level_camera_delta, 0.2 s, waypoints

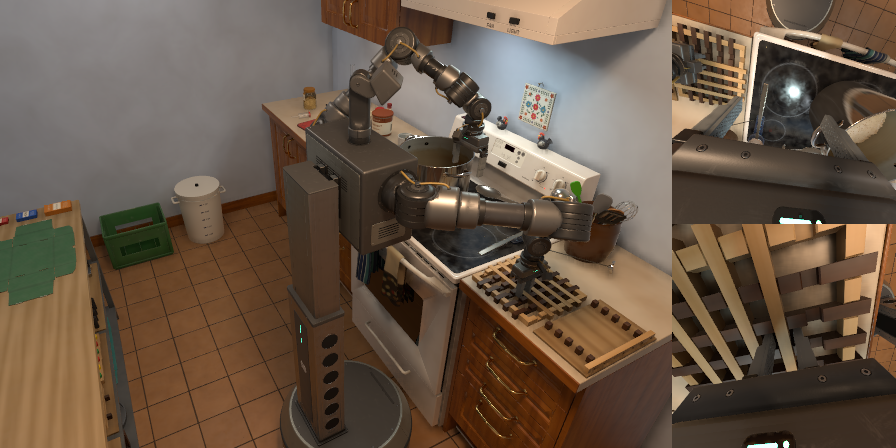R 605 1067 1194, 1 100 0, -89 1 -45, 27. L 432 728 1448, 0 100 0, -47 0 88, 110. Base. Camera 2000, -1 55 83, 100 1 0

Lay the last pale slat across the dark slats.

R507480489500508500500 L501501500 B500500500
